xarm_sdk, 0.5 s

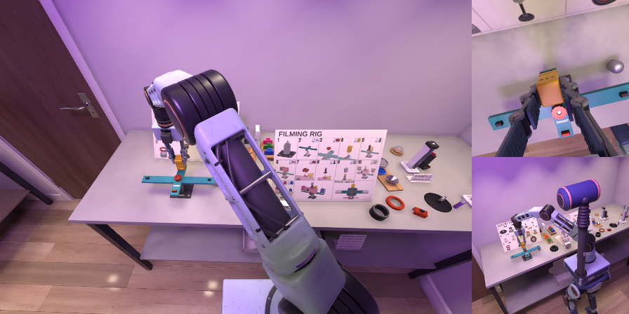R 534 370 139, 1 0 -100, -3 -100 0, 31. Base. Head 0 46. Camera 0 135 695, 70 0 -72, 0 -100 0
arm.set_servo_cartesian([533.6, 369.7, 138.9, 179.9, -0.6, -1.8])
arm.set_gripper_position(190)
base.move(0.0, 0.0, 0.0)
head.move(0.0, 45.8)

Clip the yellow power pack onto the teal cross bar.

arm.set_servo_cartesian([533.5, 369.6, 124.9, 179.9, -0.5, -1.7])
arm.set_gripper_position(0)
base.move(-0.1, 0.1, 0.0)
